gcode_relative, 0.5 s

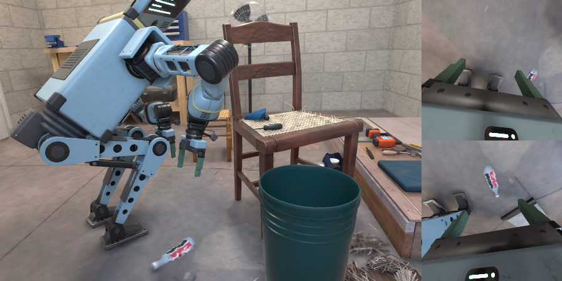R 209 -360 348, -28 0 -96, 0 -100 0, 110. L 298 -28 308, 0 0 -100, 0 -100 0, 110. Camera -337 -1236 782, 57 76 -30, 79 -61 -5

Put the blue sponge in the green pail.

T1 G91 G1 X46.7 Y-5.5 Z37.1 A0.4 B0.2 C-3.7 S110.0
